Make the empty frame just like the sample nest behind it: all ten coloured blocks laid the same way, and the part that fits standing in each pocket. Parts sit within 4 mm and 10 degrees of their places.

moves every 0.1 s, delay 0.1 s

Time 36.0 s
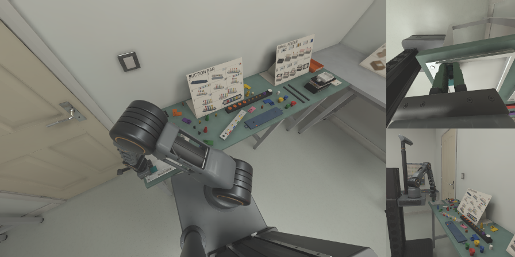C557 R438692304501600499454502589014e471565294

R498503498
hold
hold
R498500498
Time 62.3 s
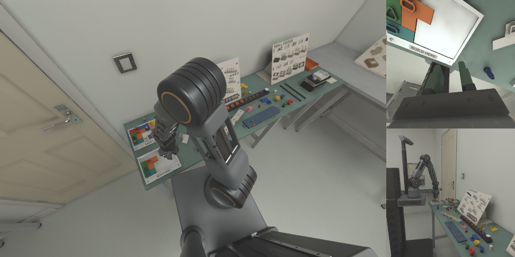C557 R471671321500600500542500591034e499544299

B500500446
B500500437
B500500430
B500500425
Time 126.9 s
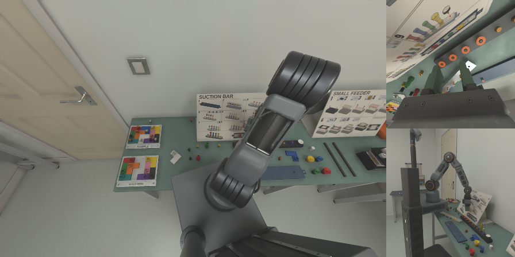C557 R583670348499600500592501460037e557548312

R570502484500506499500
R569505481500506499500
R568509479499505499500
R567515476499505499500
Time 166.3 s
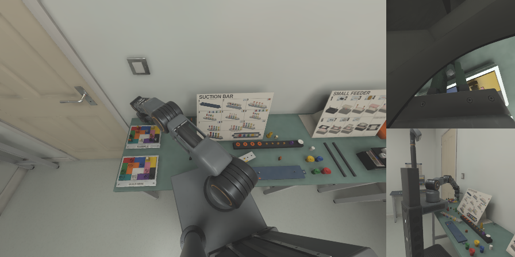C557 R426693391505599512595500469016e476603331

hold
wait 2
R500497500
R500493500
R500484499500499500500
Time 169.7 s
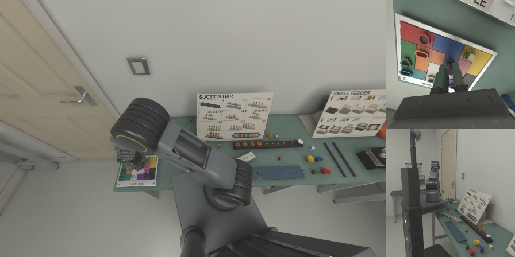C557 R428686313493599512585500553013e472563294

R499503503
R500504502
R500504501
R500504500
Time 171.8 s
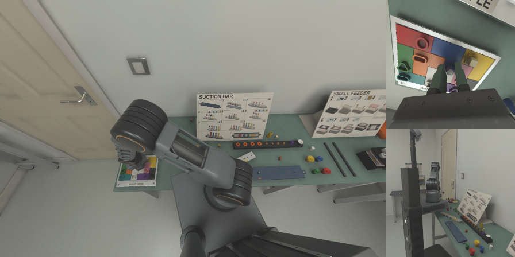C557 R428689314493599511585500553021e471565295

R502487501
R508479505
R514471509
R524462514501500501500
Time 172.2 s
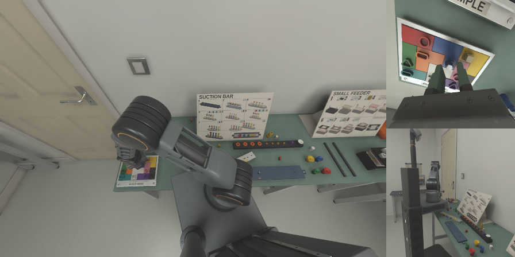C557 R429683315493599511585500553030e474561295

R533456520502501501500
R542453524
R546452527501501500500
R548452528502501501500
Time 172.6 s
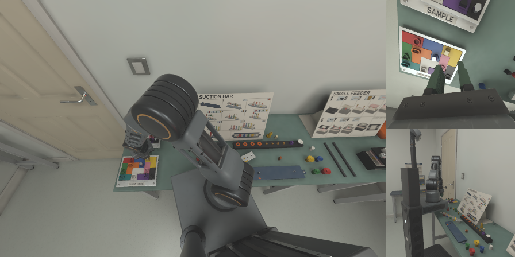C557 R442666322492599513585500552030e491547295

R549452527
R550453527502501500500
R550454527502501500500
R552456528502501500500
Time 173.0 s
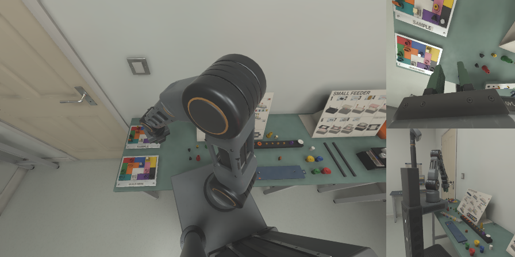C557 R462645334490598515586501551030e514536289

R554459529502501500500
R556465529502501500500
R558469530502501500500
R560476530503501500500
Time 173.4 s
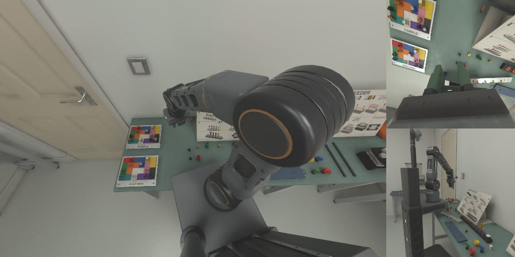C557 R484628345489598518586501550030e530533277

R561483530503501500500
R562490530502501500500
R563495530502501500500
R564499529503501500500
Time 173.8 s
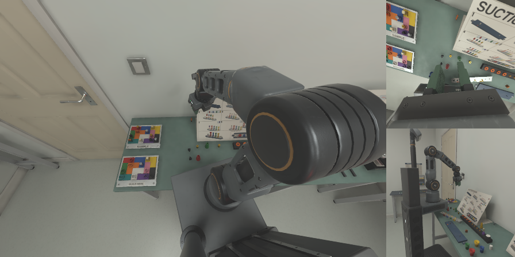C557 R509620358487597521587501549030e531533273

R564500528503501500500
R564500528502501501500
R564500527502501501500
R565500526503501500500
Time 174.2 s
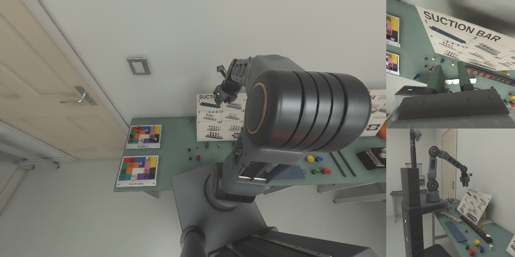C557 R536620369486596524587501548030e532534282

R565500525503501500500
R565501524502501500500
R565501524502501500500
R566501523502502501500
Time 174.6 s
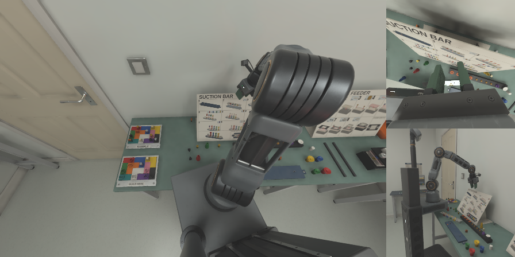C557 R562620379484595528588501548030e539536295

R566500522503502501500
R566501521
R566501521502501500500
R564504519502501501500
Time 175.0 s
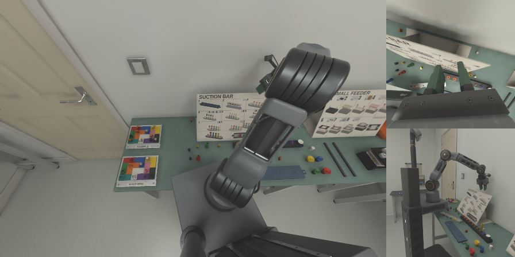C557 R589620388483594531589501546030e552543307

R559508517503501501500
R549516513
R539524511502501500500
R526534508
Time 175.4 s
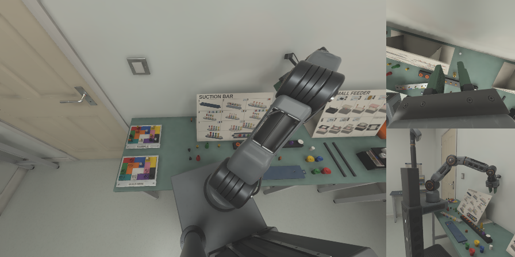C557 R613623395482592534589501545030e567556317

R515542505
R507550502
R502557501
R500561501
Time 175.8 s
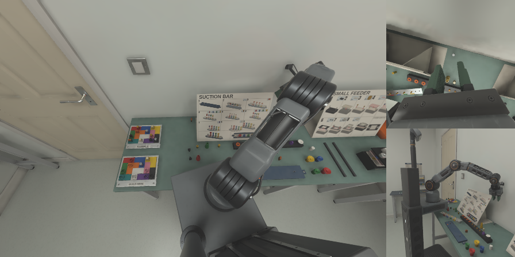C557 R621639397482592535589500545030e575566322

R500561500
R500559500
R500554500
R500547500
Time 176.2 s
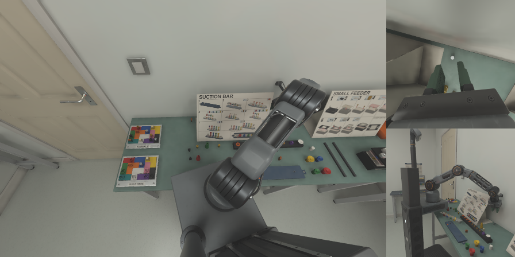C557 R621665397482592535589500545030e579577326

R500540500
R500530500
R500521500
R500512500
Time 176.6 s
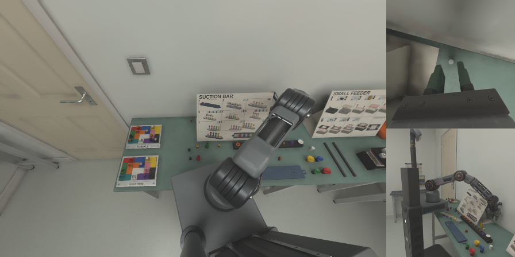C557 R621682397482592535589500545030e582587330

R500506500
R500502500
hold
hold
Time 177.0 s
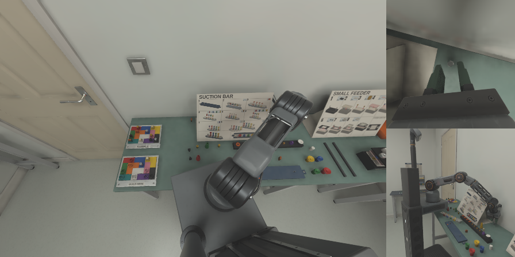C557 R621686397483592535589500545030e583589330

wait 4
R500502500
R499506500
R499510500
R500513500
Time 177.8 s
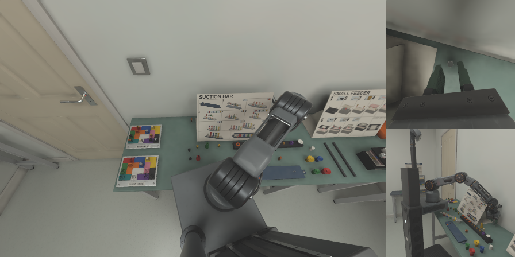C557 R621687397483592535589500545030e583590330

R500513500500501500500
R500512500
R500509500
R500506500
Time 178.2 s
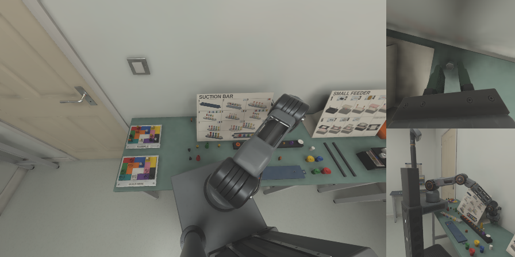C557 R621693397483592535590500544030e583594331

hold
hold
R500500500500500500470
hold
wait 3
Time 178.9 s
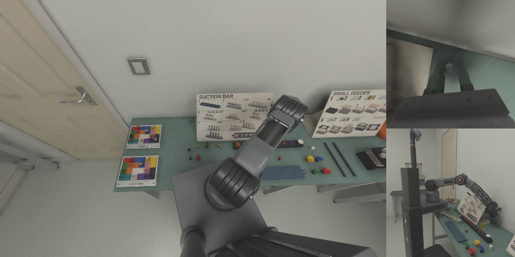C557 R621693397483592535590500544029e584595331

hold
hold
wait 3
R500498500
R500496500
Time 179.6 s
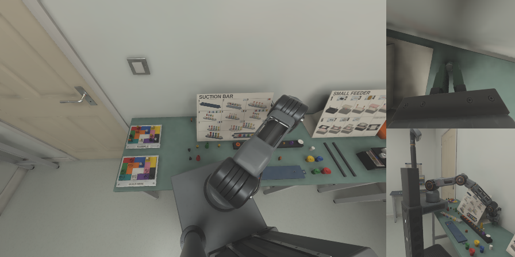C557 R621693397483592535590500544013e584595331

R500489500
R500480500
R500467500
R499458500
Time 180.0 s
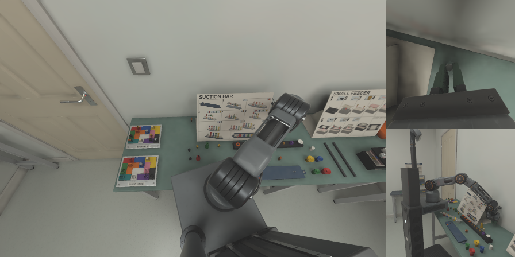C557 R621689397483592535590500544013e583591331

R500447500
R500439500
R500432500
R499429499
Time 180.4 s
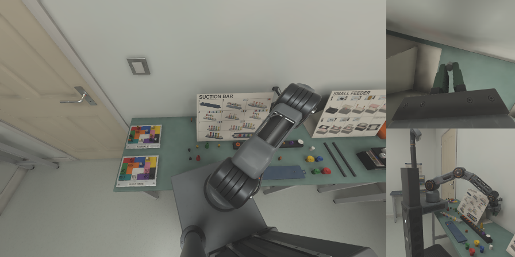C557 R621668397483592535590500544013e579578327

R498429500
R496433501
R488439502
R478446503
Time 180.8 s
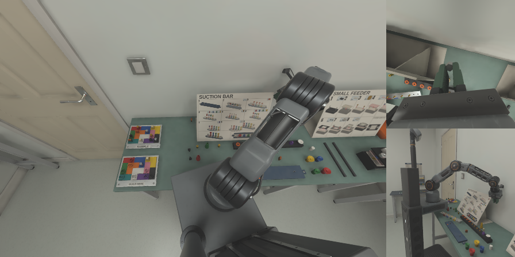C557 R620639397483592535590500544013e574565321

R464459504499499500500
R452470505
R441481504500499500500
R435489501
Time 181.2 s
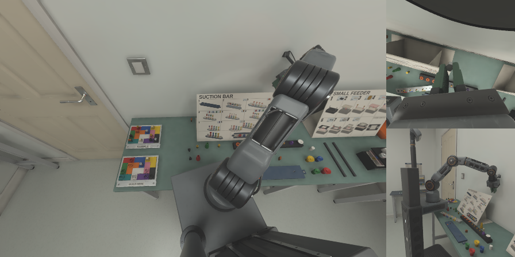C557 R606620399483592534590500544013e563554317

R431495498500499501500
R431499496500498501500
R431500492
R431500489
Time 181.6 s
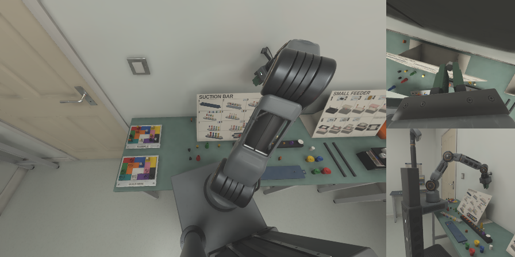C557 R578617398482592534589500546013e549544310

R432499486500499500500
R432500483
R433500480500499501500
R435500478500499501500
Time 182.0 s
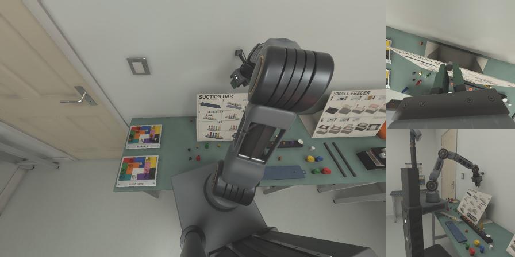C557 R549617393483592534588499547013e537538300

R436500475
R437500472
R437500469499498501500
R439499466
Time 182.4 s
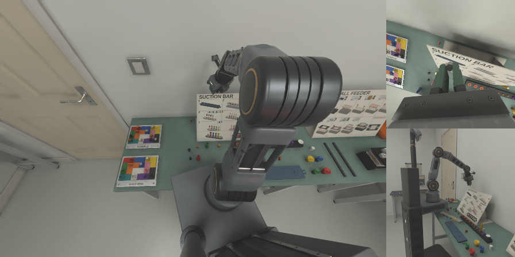C557 R522617382482592535588499547013e531534288

R441500464
R443500461500499500500
R444502459
R446504457500499501500
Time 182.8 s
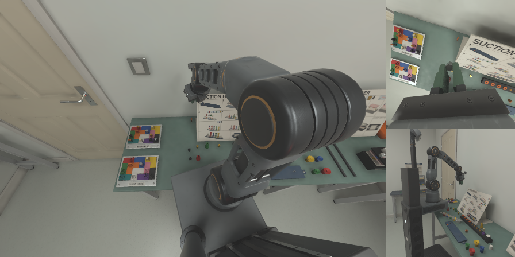C557 R497617367482592534587499549013e530533278

R449511454
R451518452499498501500
R455527452
R459534452
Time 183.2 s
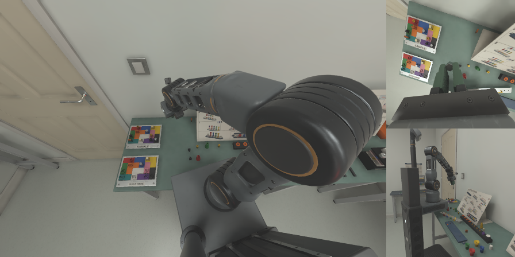C557 R475622348481592534587500550013e532533274

R463540452500499500500
R467544452
R470548452
R473550452499499501500
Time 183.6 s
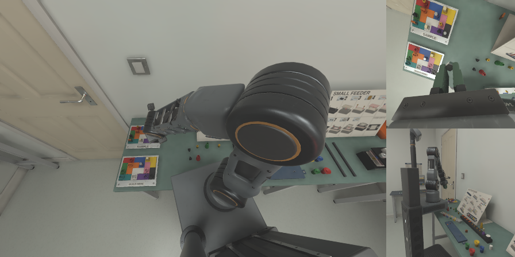C557 R460638328481592534586499551013e524534280

R476552451
R480553452
R484554456
R488553462499499501500
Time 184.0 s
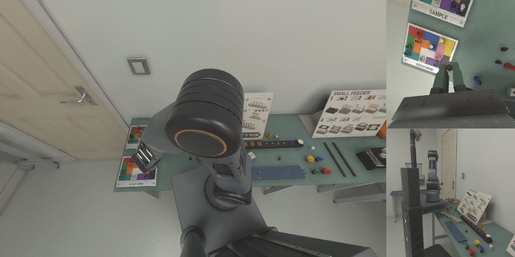C557 R450659307480592534586499552013e502539282

R492548473
R496540483
R498531492
R499522497
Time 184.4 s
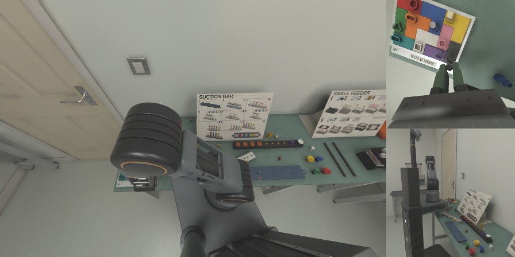C557 R447678295480592533585500552013e481551278

R499512500
R499506500
R500502500
hold
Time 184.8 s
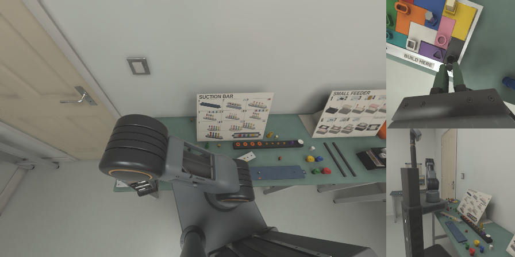C557 R447685294480592533585500552013e476556277

hold
hold
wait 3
R500502502500499500500
R500504504
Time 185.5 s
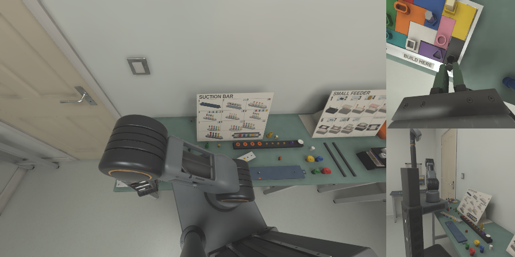C557 R447685294480592533585500553013e476556277

R499505506
R498504506
R497503505
R497504505
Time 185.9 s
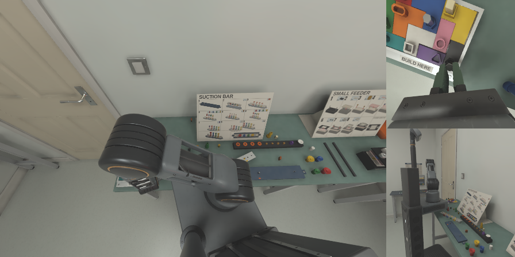C557 R446687297479592533585500553013e474557279

R499504503
R500504501501500500500
R500504500
R500504500
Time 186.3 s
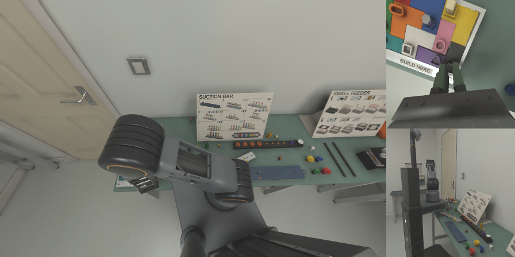C557 R446689297480592533585500553013e473559280

hold
hold
R501500500500500499510
R501500500500500499508
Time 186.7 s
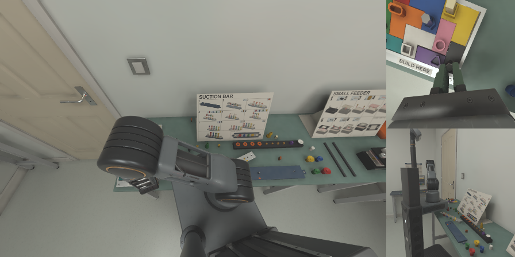C557 R446689297479592533585500553013e472560280

R500500500
hold
hold
hold
